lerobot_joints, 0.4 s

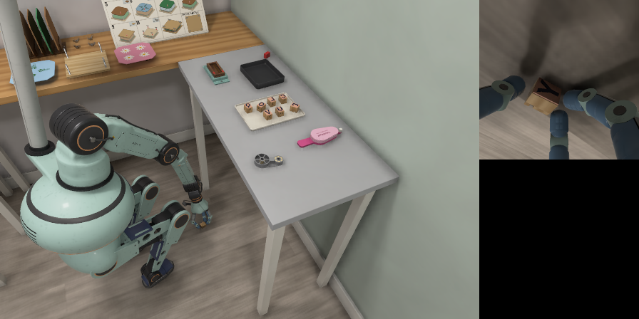R joints -3 118 35 -52 26 60, 342 -57 21, -5 -34 -94, 99 -13 0, 31, tips 0 -43 147, 11 7 147, -11 7 147. Torso joints 22. Base. Camera -209 -803 1469, 51 46 -73, 68 -73 1
{"j1.pos": -3.2, "j2.pos": 117.9, "j3.pos": 35.1, "j4.pos": -51.9, "j5.pos": 26.4, "j6.pos": 60.2, "grip.pos": 22, "thumb_x.pos": 0.0, "thumb_y.pos": -43.4, "thumb_z.pos": 146.5, "index_x.pos": 11.5, "index_y.pos": 6.6, "index_z.pos": 147.0, "middle_x.pos": -11.5, "middle_y.pos": 6.6, "middle_z.pos": 147.0, "t1.pos": 22.1, "forward.pos": 0.0, "left.pos": 0.0, "turn_left.pos": 0.0}

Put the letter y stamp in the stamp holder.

{"j1.pos": -3.2, "j2.pos": 117.9, "j3.pos": 34.9, "j4.pos": -51.8, "j5.pos": 26.4, "j6.pos": 60.0, "grip.pos": 11, "thumb_x.pos": 0.0, "thumb_y.pos": -35.4, "thumb_z.pos": 147.5, "index_x.pos": 5.5, "index_y.pos": 3.6, "index_z.pos": 145.0, "middle_x.pos": -5.5, "middle_y.pos": 3.6, "middle_z.pos": 145.0, "t1.pos": 22.1, "forward.pos": 0.1, "left.pos": -0.1, "turn_left.pos": 0.0}
